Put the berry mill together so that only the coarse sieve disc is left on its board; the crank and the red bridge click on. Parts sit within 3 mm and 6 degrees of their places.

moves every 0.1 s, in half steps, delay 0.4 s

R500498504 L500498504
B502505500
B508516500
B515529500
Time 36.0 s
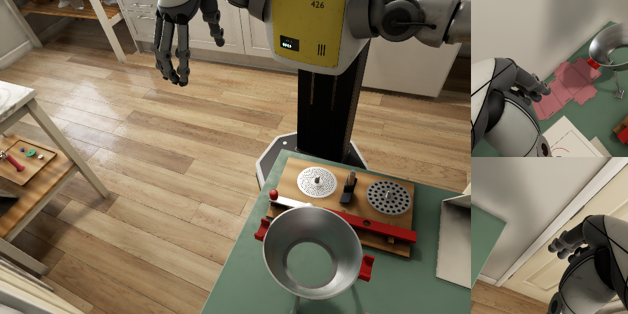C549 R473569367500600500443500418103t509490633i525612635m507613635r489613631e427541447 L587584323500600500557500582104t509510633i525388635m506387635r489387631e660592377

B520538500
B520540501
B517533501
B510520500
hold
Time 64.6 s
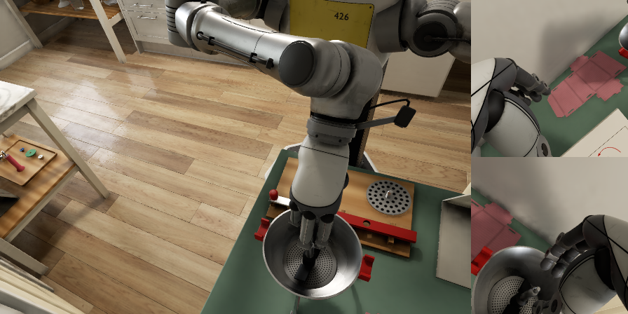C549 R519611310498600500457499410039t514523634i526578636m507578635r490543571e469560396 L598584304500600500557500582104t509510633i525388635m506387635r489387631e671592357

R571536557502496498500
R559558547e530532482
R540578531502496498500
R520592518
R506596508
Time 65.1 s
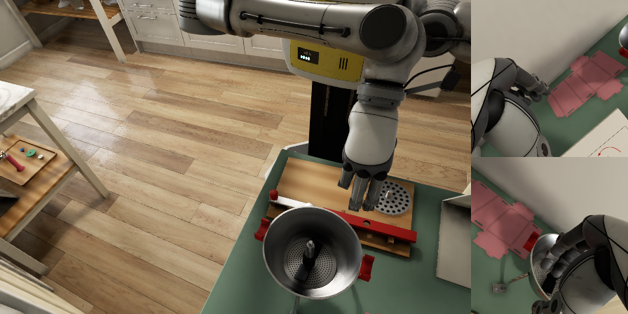C549 R541615326498600499459498409039t514523634i526578636m507578635r490543571e477558394 L598585304500600500557500582104t509510633i525388635m506387635r489387631e671592357

R500592506500498498500
R500576504
R500556504
R500532502
R498512502
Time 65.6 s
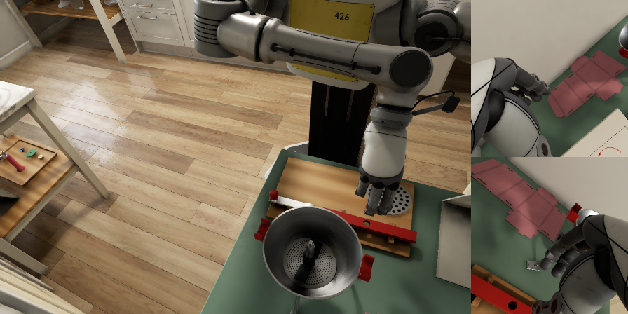C549 R548638331499600500461500408039t514523634i526578636m507578635r490543571e480570390 L598585303500600500557500582104t509510633i525388635m506387635r489387631e671591357

hold
hold
hold
R500514502
R498530502t500502500i500498500m500498500
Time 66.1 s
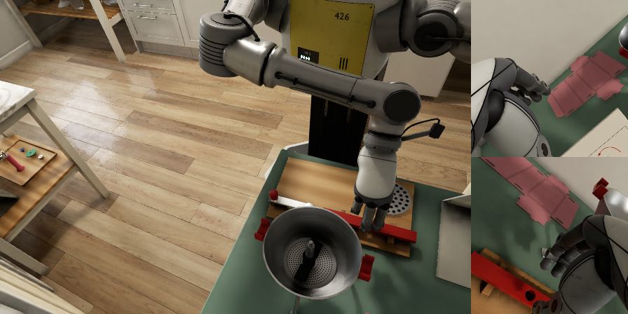C549 R548649331500600500462500408039t514523634i526578636m507578635r490543571e481575389 L598585304500600500557500582104t509510633i525388635m506387635r489387631e671592357

R498538502500498500500t500504500
R500538502t501510499i499495499m500496499r500500498
R500532504t500501500i500499500m500499500r500500501
R500522504t500497500
R500510502
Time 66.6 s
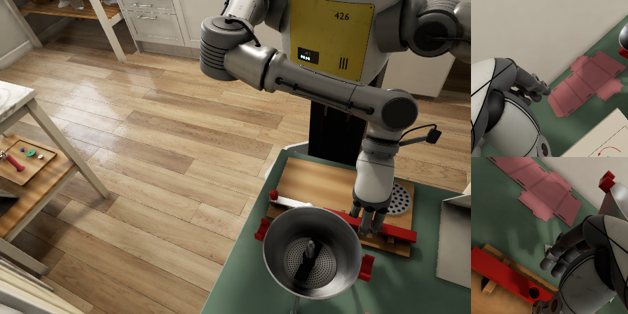C549 R548655331500600500462500407036t514525634i526577636m506577635r490543571e481578388 L598585304500600500557500582104t509510633i525388635m506387635r489387631e671591357

Ri500501500
hold
Rt500501500i500498500m500498500
Rt501504500i500495500m500495500
Ri500495500
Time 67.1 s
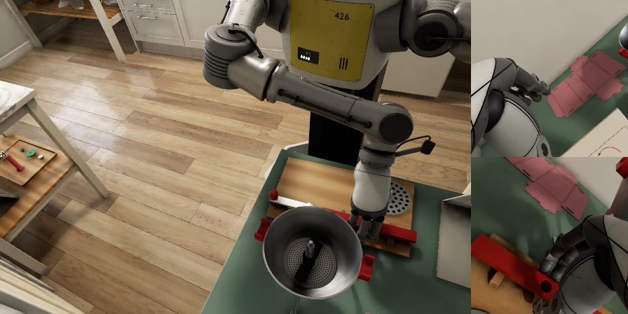C549 R548660331500600500462500407034t514525634i526576636m506576635r490543572e482581388 L598585304500600500557500582104t509510633i525388635m506387635r489387631e671591357

Rt501503500i500495500m500495500
Rt500503501i500495500m500495500
Ri500495500m500495500
Rt501504500i500494500m500495500
Rt500505499i500498499m500498499r500500499
Rt501514496i499495498m500495497r500500497
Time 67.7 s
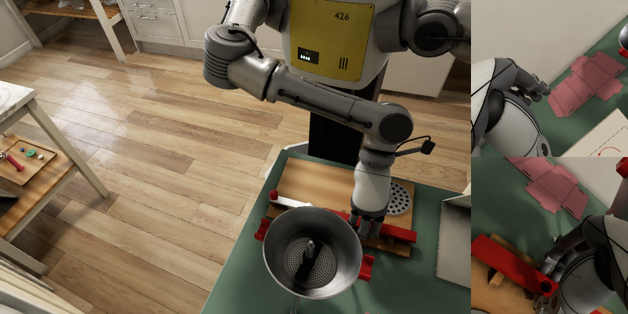C549 R548660331500600500463500407023t515529634i526569636m506569635r490543572e482581388 L598585304500600500557500582104t509510633i525388635m506387635r489387631e671592357

Rt502521493i498492497m500492496
Rt502522493i498490497m500490496r500500497
Rt502521493i498488496m499489495r500500497
Rt502521493r500500497
Rt502521493r500500497
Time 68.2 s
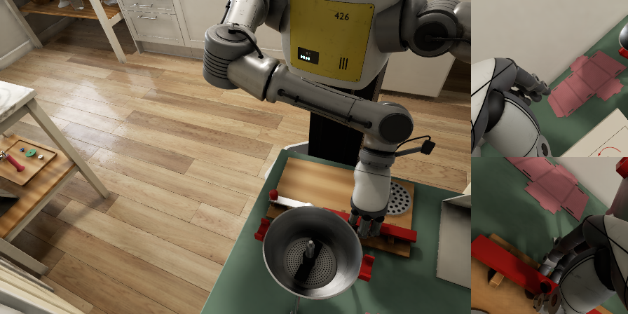C549 R548660331500600500463500407019t515532634i526567636m507567635r490544569e482581388 L598585304500600500557500582104t509510633i525388635m506387635r489387631e671592357

Rt502521493m500489496r500500497
R498496504t502521493r500501497
R498484504t502521493r500501497
R500470502t502521493
R500456502t502521493r499501498e498484502
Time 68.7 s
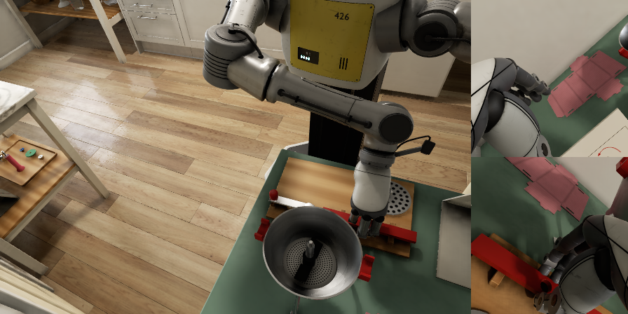C549 R548660331500600500463500407018t516532634i525567635m507567635r490544564e482581388 L598585304500600500557500582104t509510633i525388635m506387635r489387631e671591357

R500444502t502521493e496478504
R498424502t501521493r500502499e496466506
R498406502t501521493
R498396502t501521493
R498394502500502500500t501521493
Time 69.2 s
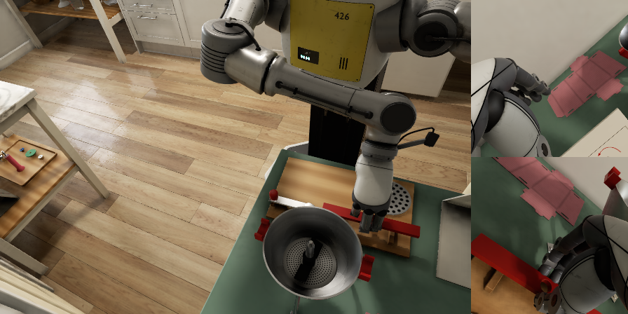C549 R548652331500600500462500407018t516532634i525567635m507567635r489545561e480577389 L598585304500600500557500582104t509510633i525388635m506387635r489387631e671592357

R486398492t501521493
R470406480500502500500t501521493
R448428465t501521493
R429452453500502500500t501521493
R419476445t501521493
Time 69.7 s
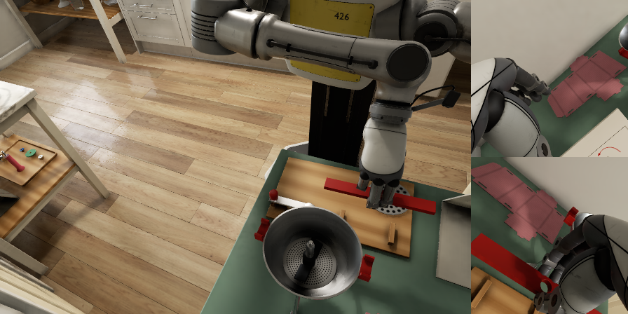C549 R548628331500600500462500408018t516532634i525567635m507567635r489547560e479565392 L598584304500600500557500582104t509510633i525388635m506387635r489387631e671592357

R415490443500502500500t501521493m499489495
R415498443t501521493
R419500445498502500500t501521493
R431508453t501521493
R448516465498502500500t501521493
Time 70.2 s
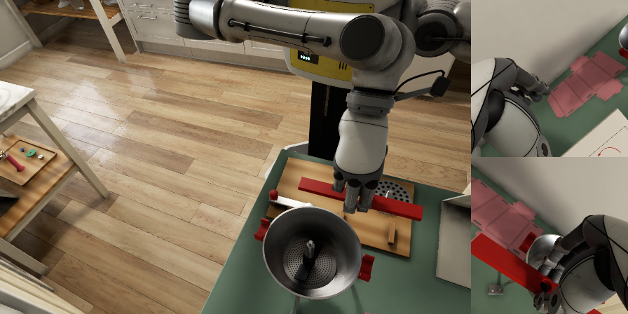C549 R528614317500600501460501408018t516532634i525567635m507567635r489547560e470560396 L598585303500600500557500582104t509510633i525388635m506387635r489387631e671592357

R470524482t501521493
R488528494t501521493
R496518500t501521493
Rt501521493
Rt501521493
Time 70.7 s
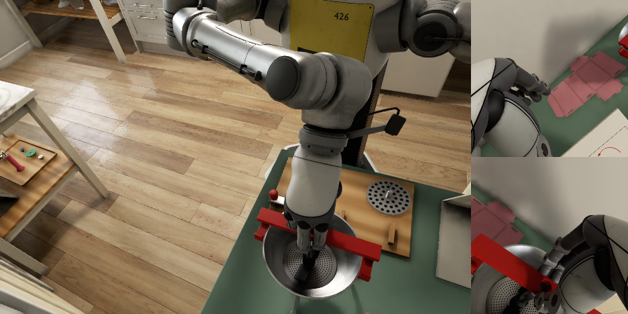C549 R513617305500600501459501409018t516532634i525567635m507567635r489547560e466565396 L598585303500600500557500582104t509510633i525388635m506387635r489387631e671592357

Rt501521493
R500498504498502500500t501521493
R500506504t501521493
R500514506498502502500t501521493e504514494
R502520504t501521493e504520494
R500520504t501521493
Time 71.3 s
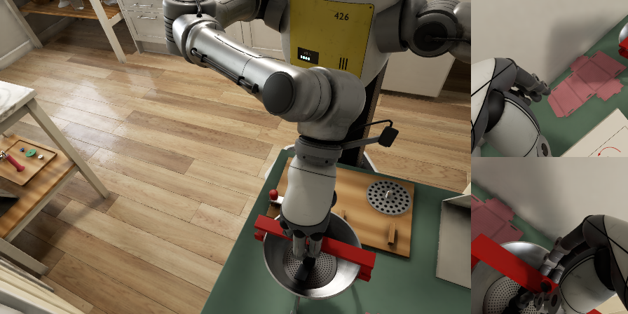C549 R512620305500600500458500409018t516532634i525567635m507567635r489547560e465566395 L598585304500600500557500582104t509510633i525388635m506387635r489387631e671592357

R500520504t501521493
R500516504t501521493
R500508502t501521493
Rt501521493
Rt501521494i499489497
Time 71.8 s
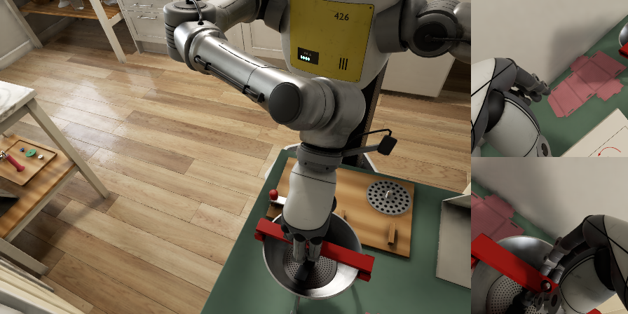C549 R512625305499600499458499409018t516532634i525567635m507567635r489547560e465569395 L598585303500600500557500582104t509510633i525388635m506387635r489387631e671592357

Rt501521494
R500500504t500516496i499492498m499492497
Rt500506499i499497499m500497499
Rt500500499i499500500m500501500
Ri499501500
Rt500500499i500501500m500501500
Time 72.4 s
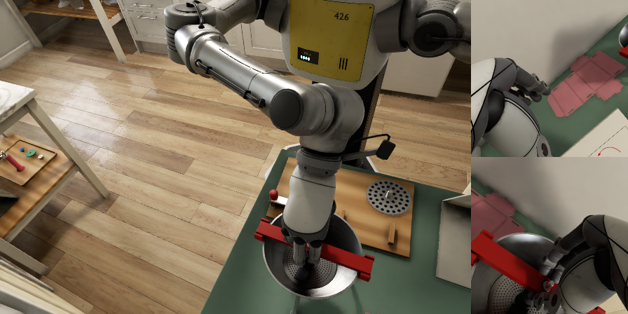C549 R512627305499600499458499409018t515532634i526566636m507567635r489547560e465570395 L598585304500600500557500582104t509510633i525388635m506387635r489387631e671592357

Rt500499500i500501500m500501500
Rt500497500i500503499m500503499
Rt499496500i500504499m500503499
Rt500498500i500504500m500504500r500499502
Rt500501500r500498505
R498496504r500499506
R498490504r500499506
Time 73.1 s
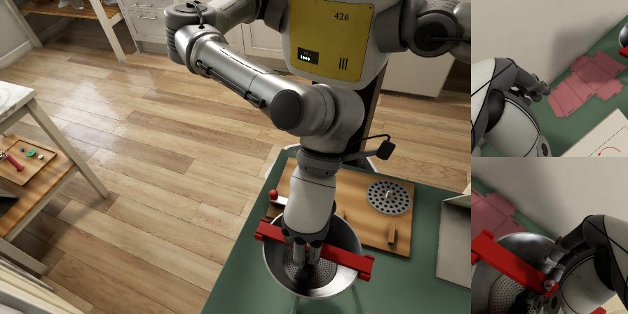C549 R512627305499600499458499409026t515528634i525570635m507570635r489547560e465570395 L598585304500600500557500582104t509510633i525388635m506387635r489387631e671592357

R500482504i500498500m500499501r500498506
R500480504500502498500t501504501i500494500m500496501
R500480504m500495500
Rt501504500i500494499m500494499r500500501
Rt501505500i500497500m500495500
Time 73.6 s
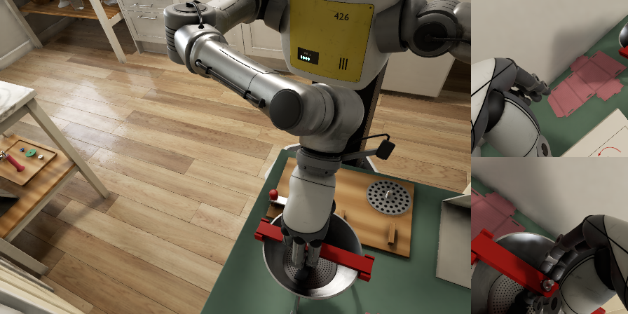C549 R512626305499600499458499409029t515528634i525573636m507573635r489545568e465569395 L598585304500600500557500582104t509510633i525388635m506387635r489387631e671592357

R500502502t500505499i500498500m500498499
R500504502t500501500m500499500
R500506504
R500508504t500507498i499496499m500496499r500500499
R498510504t500501500i500499500m500499500r500501500
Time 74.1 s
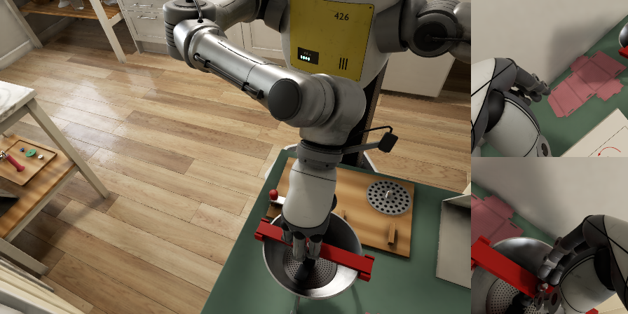C549 R512623305500600499457499410015t516534634i526566635m507566636r489543571e465569395 L598585304500600500557500582104t509510633i525388635m506387635r489387631e671592357

R500514504t500502500i500499500m500499500
R500518504t500506498i500497499m500497499r500500498
R500522504t501511497i499495498m500494498r500500497
R500524504t501509497r500500497
R500526504t500510497i499494498r500500497
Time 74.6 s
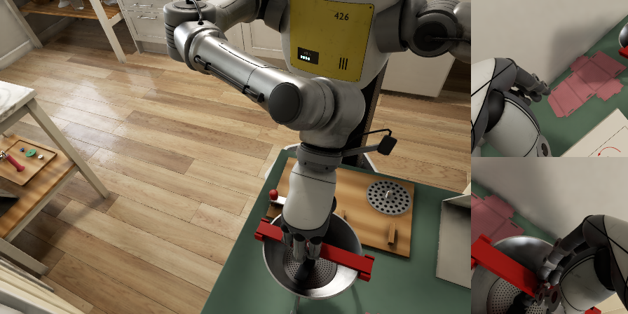C549 R512624305500600499457499410011t516537634i525564635m507565635r489543571e465569395 L598584304500600500557500582104t509510633i525388635m506387635r489387631e671592357

Rt501510497m499493498r500500497
R500524504t501512496i499494498r500500497
R500516504t501512496r500501497
R500506504t501512497r500501497
R500498504t501512497r500501497
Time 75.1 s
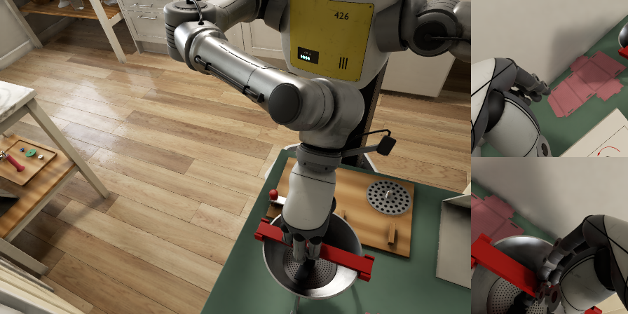C549 R512625305500600498457498410009t517539633i525563634m507565634r489544567e465569395 L598584304500600500557500582104t509510633i525388635m506387635r489387631e671592357

R500492504t501511497
R500490506t500506498i500499500m500497499r500500501
R500490506t499496500i500506501m500504500r500499506
R500492504500500500500t498489501i500511501m500508500
R498500504t498487501m500509501r500499506
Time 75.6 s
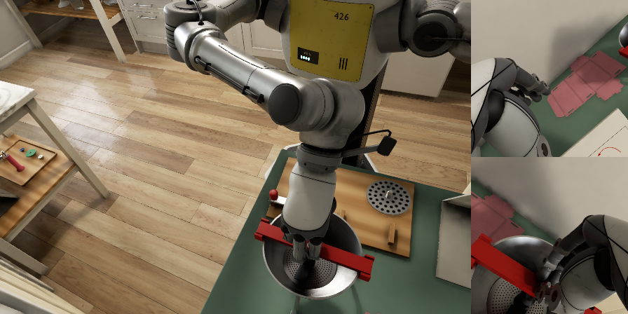C549 R512625305500600499457499410008t517539634i525562634m507565635r489545562e465569395 L598585303500600500557500582104t509510633i525388635m506387635r489387631e671592357

R498510502r500499505
R500516502
R500512504
R500508504
hold
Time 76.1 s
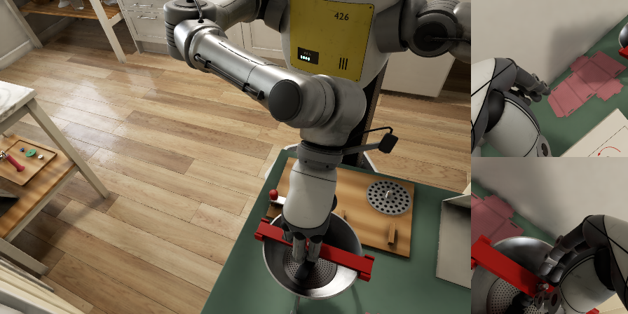C549 R512624306500600499457499410027t515529634i525573636m507573635r489544569e465569395 L598584304500600500557500582104t509510633i525388635m506387635r489387631e671592357

hold
Rt500502500i500498500m500498500
Rt501505500i500494500m500495500
Rm500495500
Rt501504500i500494500m500495500
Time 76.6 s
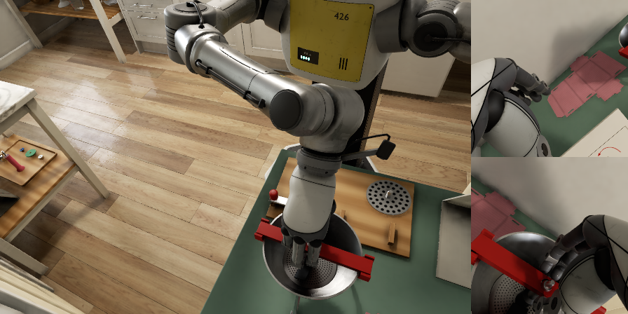C549 R512627305500600500457500410030t515527634i525573636m507574635r489543572e465570395 L598584304500600500557500582104t509510633i525388635m506387635r489387631e671592357

Rt500499500i500498500m500499500
Rt500507498i500495498m500496498r500500499
Rt501516496i499492497m500493497r500500497
Rt502521493i498489496m500490495
Rt502520494r500500497
R500494504t502520493i498488496m499490496r500500497
R500492504t502520493r500500497
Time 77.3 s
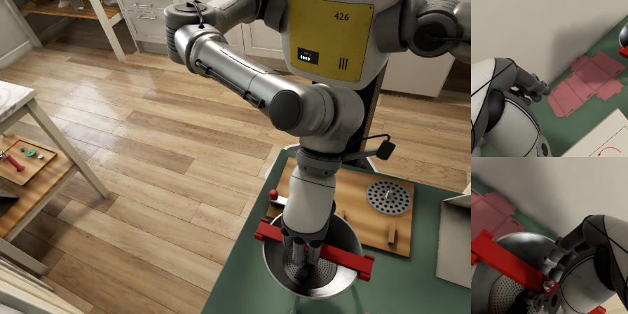C549 R512627305500600499457499410021t515531634i526568636m507569636r489543571e465570395 L598585303500600500557500582104t509510633i525388635m506387635r489387631e671592357

R500490504t502520493r500500497
Rt502520494r500501497
Rt502520494r500501497
R500490504t502520494r500501497
Rt502520494r500501498
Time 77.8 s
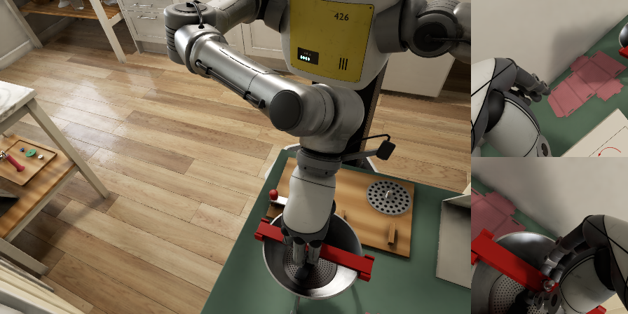C549 R512627305500600500457500410018t516533634i525568635m507568635r489543566e465570395 L598585303500600500557500582104t509510633i525388635m506387635r489387631e671592357

Rt501520494
Rt501520493r500502499
R500494504t501520493
R500496504t501515495i499491497m500492497
R500496504t500505499i500497499m500497499r500499500
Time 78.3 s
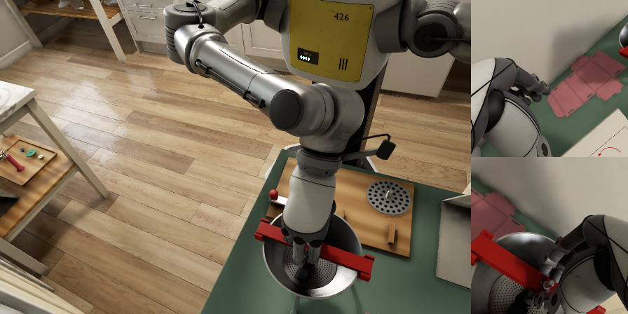C549 R512627305500600500457500410019t516533634i525568635m507568635r489546561e465570395 L598585303500600500557500582104t509510633i525388635m506387635r489387631e671592357

Rt500499500i500501500m500501500r500499501
hold
Ri500501500m500501500
Rt500499500
Rt500497500i500503500m500503500
Rt499496500
Rt500498500r500499502
Rr500498505
R498496504i500501500m500501500r500499506
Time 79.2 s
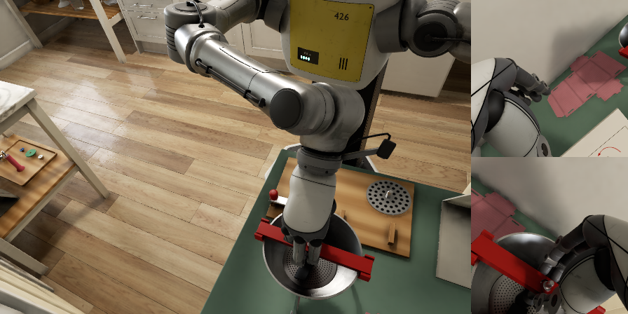C549 R512626305500600499457499410023t515531634i525570636m507571636r489546561e465570395 L598585304500600500557500582104t509510633i525388635m506387635r489387631e671592357

R498484504t499497500i500504500m500504500r500499506
R500466504r500500504
R500444510r500500503
R498432522
R493442554t500499500
